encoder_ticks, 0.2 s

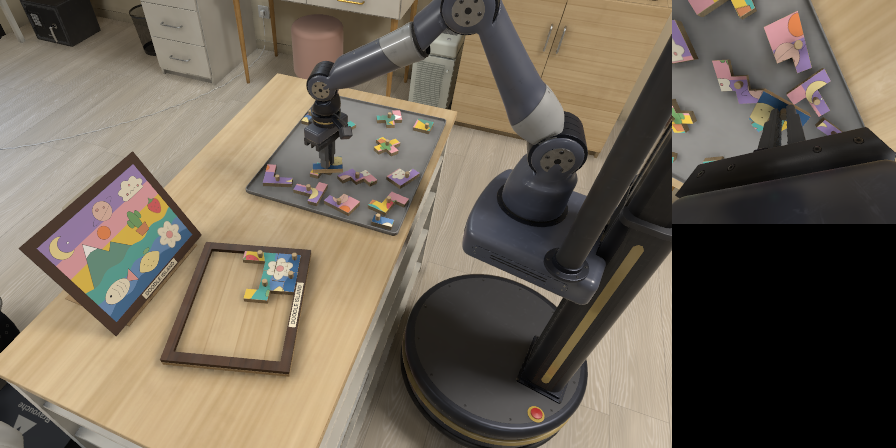R joints -19 45 76 0 60 26, 540 169 888, -1 -1 -100, 12 99 -1, 11. Torso joints 476. Base. Camera 3 943 1645, 38 -58 -72, -84 -55 0
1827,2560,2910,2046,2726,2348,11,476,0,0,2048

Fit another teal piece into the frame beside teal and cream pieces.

1749,2564,2904,2052,2724,2282,0,476,0,0,2048
